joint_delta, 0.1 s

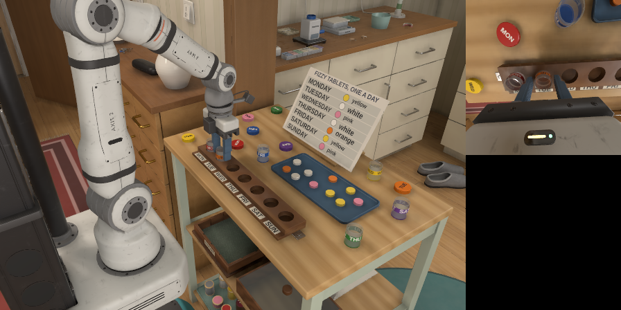R joints -14 -2 133 0 50 14, 377 81 43, 0 0 -100, 0 -100 0, 43. Torso joints 319. Base. Camera -87 -713 627, 45 71 -54, 84 -54 -2

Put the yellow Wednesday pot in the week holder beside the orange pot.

R500492493500515500500 B500500500
